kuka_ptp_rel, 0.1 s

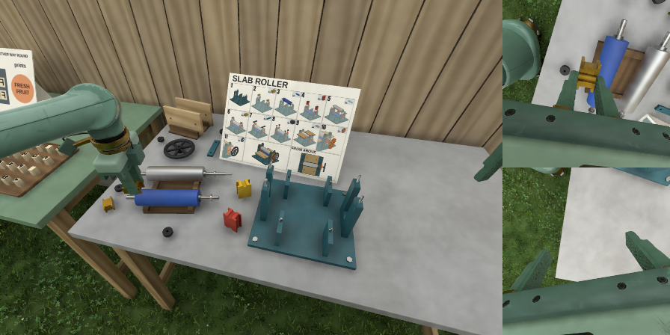R joints 140 92 -108 126 -131 141 -117, 321 -417 304, 1 0 -100, 99 15 1, 110. L joints 95 38 -94 80 120 -101 -22, 563 236 150, 0 -1 -100, 99 -10 0, 25. Torso joints 325. Base. Head -6 43. Camera 154 -8 566, 73 -7 -68, -10 -100 0

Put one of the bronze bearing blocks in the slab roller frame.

L: PTP_REL {A1 -0.36, A2 -0.59, A3 1.73, A4 0.53, A5 0.00, A6 -1.52, A7 -8.28}
L: GRIP(17.8)
